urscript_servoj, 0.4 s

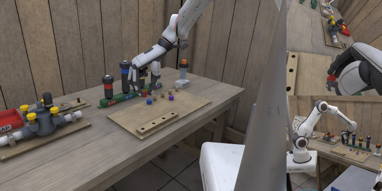R joints -26 32 96 29 67 -128, 507 379 884, -2 3 -100, -30 95 3, 16, tips 22 45 176, 34 81 178, 9 83 178, -14 59 82, -31 59 74. Torso joints 488. Base. Camera -270 280 1218, 90 12 -41, 13 -99 1
servoj([-0.4554, 0.5529, 1.6681, 0.5086, 1.1742, -2.2368])
rq_move(225)
set_thumb([0.022, 0.045, 0.176])
set_index([0.034, 0.081, 0.178])
set_middle([0.009, 0.083, 0.178])
set_ring([-0.014, 0.059, 0.082])
set_little([-0.031, 0.059, 0.074])
set_torso([0.488])
set_base([0.000, 0.000, 0.0000])

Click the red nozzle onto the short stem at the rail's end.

servoj([-0.5378, 0.5021, 1.6577, 0.6123, 0.9297, -1.8444])
rq_move(253)
set_thumb([0.023, 0.058, 0.173])
set_index([0.032, 0.073, 0.176])
set_middle([0.008, 0.077, 0.175])
set_ring([-0.015, 0.061, 0.080])
set_little([-0.030, 0.059, 0.073])
set_base([0.000, 0.000, -0.0002])
